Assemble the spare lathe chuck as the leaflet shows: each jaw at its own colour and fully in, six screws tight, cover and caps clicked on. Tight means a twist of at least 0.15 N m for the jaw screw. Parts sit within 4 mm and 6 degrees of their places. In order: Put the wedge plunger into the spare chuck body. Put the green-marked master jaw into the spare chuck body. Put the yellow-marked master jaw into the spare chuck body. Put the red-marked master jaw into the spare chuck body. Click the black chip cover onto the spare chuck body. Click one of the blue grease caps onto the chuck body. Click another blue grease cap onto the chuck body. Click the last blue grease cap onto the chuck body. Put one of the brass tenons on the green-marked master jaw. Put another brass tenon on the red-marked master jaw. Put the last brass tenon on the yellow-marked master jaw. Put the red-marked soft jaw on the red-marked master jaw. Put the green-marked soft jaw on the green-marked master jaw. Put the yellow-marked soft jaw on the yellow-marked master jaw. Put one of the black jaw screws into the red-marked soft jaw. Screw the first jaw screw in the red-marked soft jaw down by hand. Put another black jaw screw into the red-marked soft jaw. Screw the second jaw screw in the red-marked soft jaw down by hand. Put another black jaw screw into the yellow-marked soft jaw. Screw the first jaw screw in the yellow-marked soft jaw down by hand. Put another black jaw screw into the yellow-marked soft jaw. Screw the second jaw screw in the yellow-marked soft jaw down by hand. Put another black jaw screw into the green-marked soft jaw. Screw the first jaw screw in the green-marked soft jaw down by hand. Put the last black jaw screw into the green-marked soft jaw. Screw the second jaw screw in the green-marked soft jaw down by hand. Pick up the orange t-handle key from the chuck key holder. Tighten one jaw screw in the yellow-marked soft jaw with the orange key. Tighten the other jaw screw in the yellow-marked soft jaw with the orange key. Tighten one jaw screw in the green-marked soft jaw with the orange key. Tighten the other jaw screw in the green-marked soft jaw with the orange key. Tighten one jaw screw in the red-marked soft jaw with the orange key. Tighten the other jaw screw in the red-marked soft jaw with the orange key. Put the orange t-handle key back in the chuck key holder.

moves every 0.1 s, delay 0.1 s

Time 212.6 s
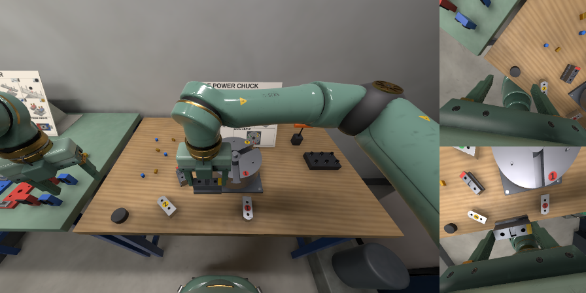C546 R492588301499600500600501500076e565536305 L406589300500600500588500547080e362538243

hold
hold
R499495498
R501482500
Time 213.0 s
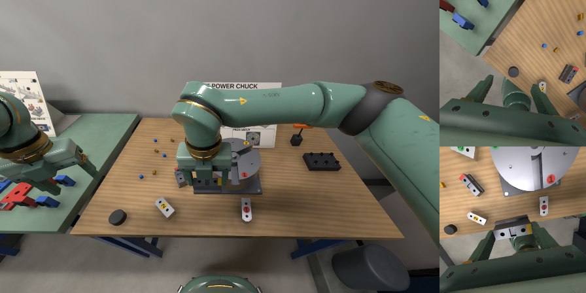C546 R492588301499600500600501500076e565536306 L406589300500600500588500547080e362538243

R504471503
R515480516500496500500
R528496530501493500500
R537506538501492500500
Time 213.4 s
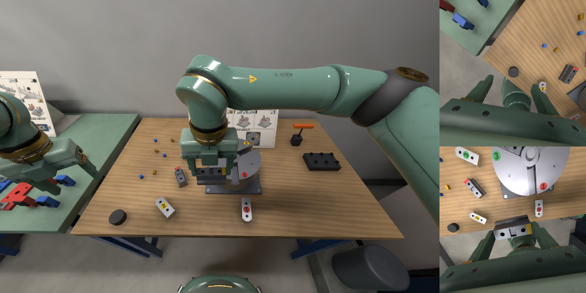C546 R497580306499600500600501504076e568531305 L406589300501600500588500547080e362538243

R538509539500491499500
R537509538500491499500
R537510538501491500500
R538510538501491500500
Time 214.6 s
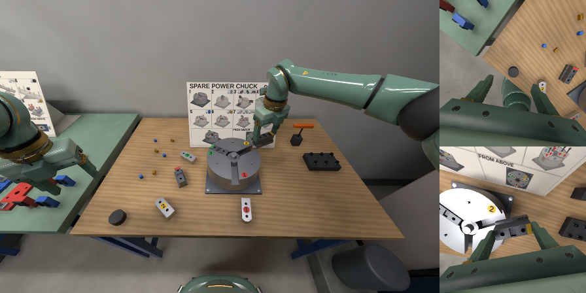C546 R546597356499600500590501544076e591534299 L406589300500600500588500547080e362538242

R512534514501497499500
R499527502
R490513494
R491502494
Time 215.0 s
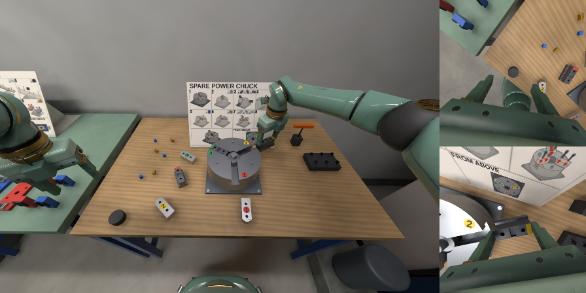C546 R550609362500600500588500548076e588542300 L406589300500600500588500547080e362538242

R496499497
hold
hold
hold
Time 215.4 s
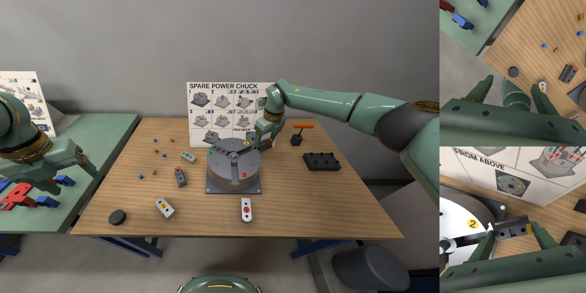C546 R548610360500600501588500548076e588542301 L406589300500600500588500547080e362538242

hold
R499497499
R497497498500499500500
R496496498
R496496497
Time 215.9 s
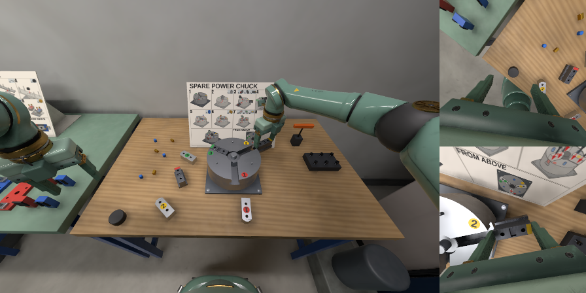C546 R547610360500600501587500549076e587542301 L406589300500600500588500547080e362538242

R496496497
R496497498
R496497498499499500500
R497497497
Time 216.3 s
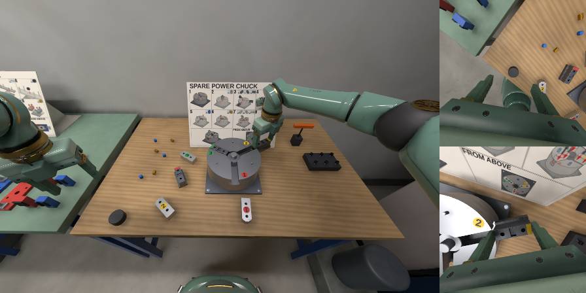C546 R545610360500600500587500549076e587542301 L406589300500600500588500547080e362538242

R498498498
R498498498
R497498497500500500500
R495497496
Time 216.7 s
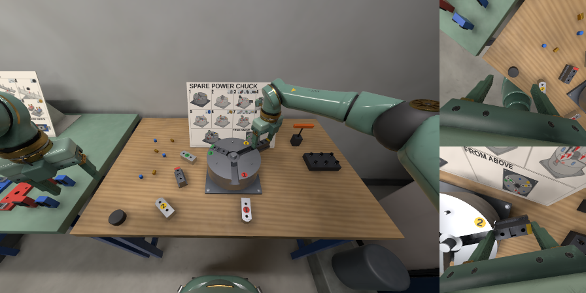C546 R545610359501600500587499549076e586542301 L406589300500600500588500547080e362538242

R494497495
hold
R499498499499500501500
hold
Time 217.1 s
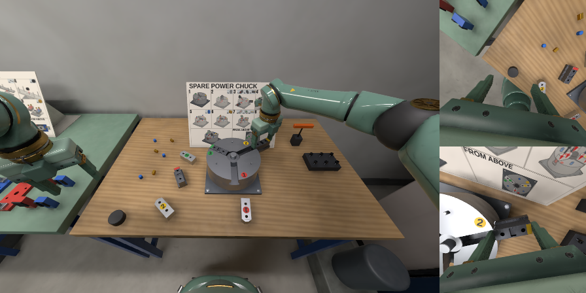C546 R545610359502600501587498549076e586542301 L406589300500600500588500547080e362538242

hold
hold
hold
hold
R500498499
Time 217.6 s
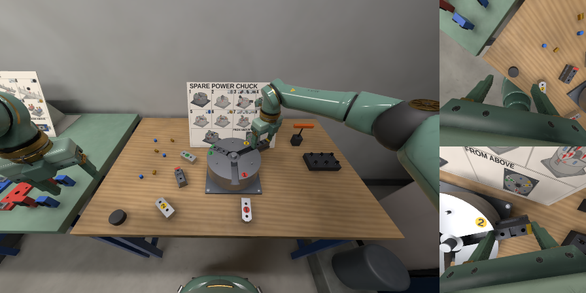C546 R545610359501600500587499549076e586542301 L406589300500600500588500547080e362538242

R501498499501500501500
R502498499
hold
hold
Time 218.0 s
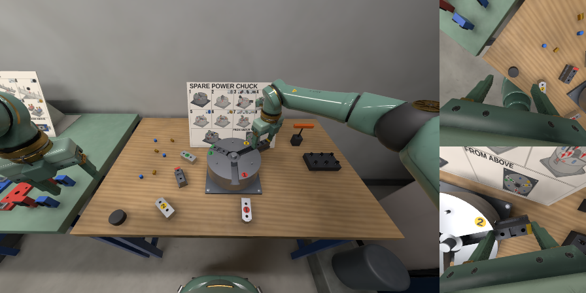C546 R545610359500600501587500549076e587542301 L406589300500600500588500547080e362538242

R499498500
hold
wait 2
R500498498
R499498497
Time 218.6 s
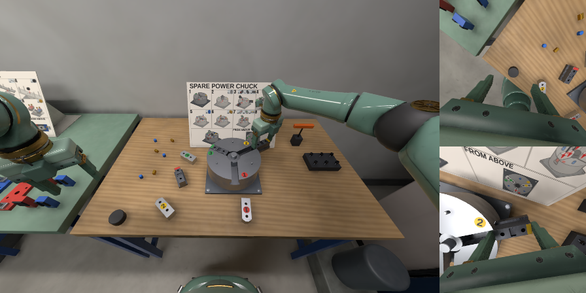C546 R545610359500600501587500549076e587542301 L406589300500600500588500547080e362538242

R498498498
R497498498
R496498497
R495498497
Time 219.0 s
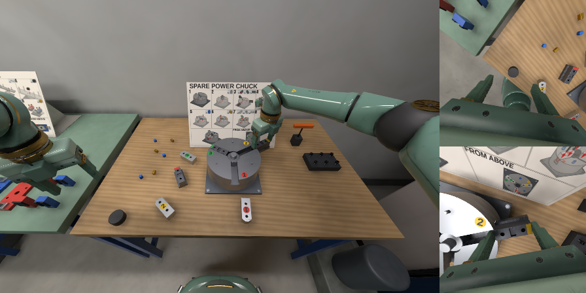C546 R545610359500600501587499549076e587542301 L406589300500600500588500547080e362538242

R498498498
hold
hold
hold
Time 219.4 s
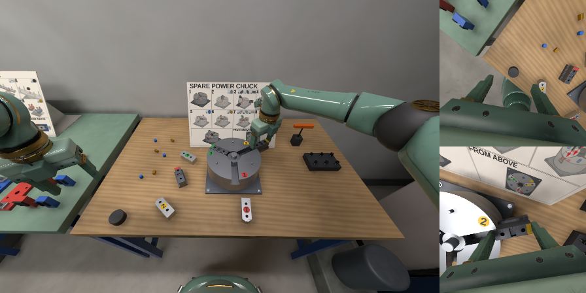C546 R544610358500600501587500549076e587542301 L406589300500600500588500547080e362538242

R495498496
R490498493
R485498491
R482498489
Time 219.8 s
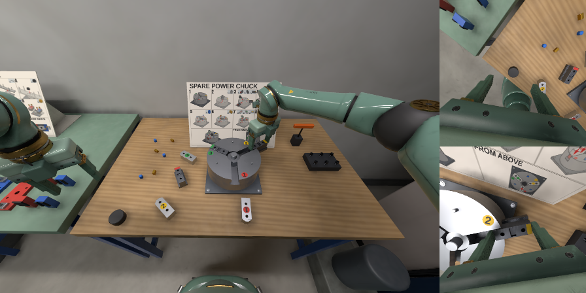C546 R541610357500600501587500549076e586542301 L406589300500600500588500547080e362538242

R481499488
R481499488
R483499490500499500500
R485499491
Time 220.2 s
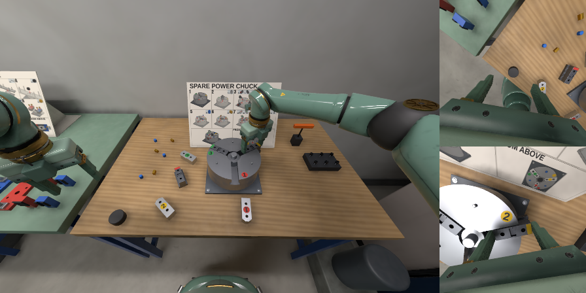C546 R533610352500600501587499549076e584542302 L406589300500600500588500547080e362538243

R489499493
R493499495
R497499497
hold
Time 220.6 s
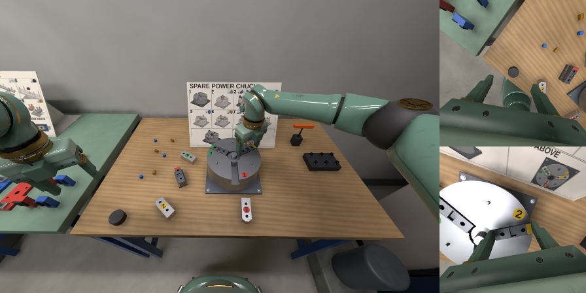C546 R528610350500600501587499549076e582542302 L406589300500600500588500547080e362538243

hold
R500498499
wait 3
R501499499500500500514 L511506505500509500510
R501497499500500500504 L523513513500520500500
R501486499 L532519519500528500500
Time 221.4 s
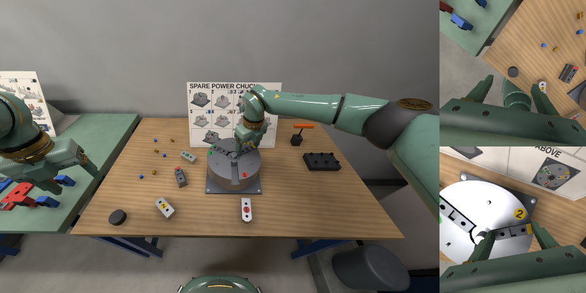C546 R528610350500600501587499549089e582542303 L408590301501600500590500543085e363538245

R503474497 L537522521501532500500
R517476486 L540523522501534500500
R533484474 L541524522501535499500
R542490469 L541523523501534499500
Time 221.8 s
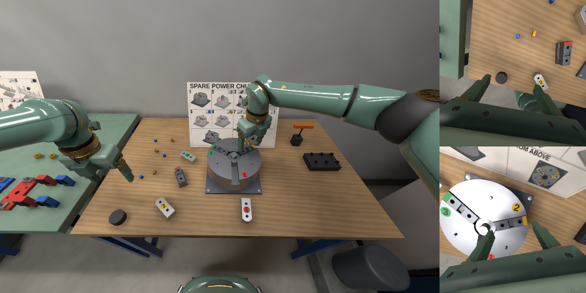C546 R532602347500600501587499549080e587537301 L423599310500600499600500498090e369537264

R543491468 L541522523501534499500e527510541
R542491467 L540524523501535499500e529512538
R542491467 L540524523502534499500
R543491467 L541523523502534499500
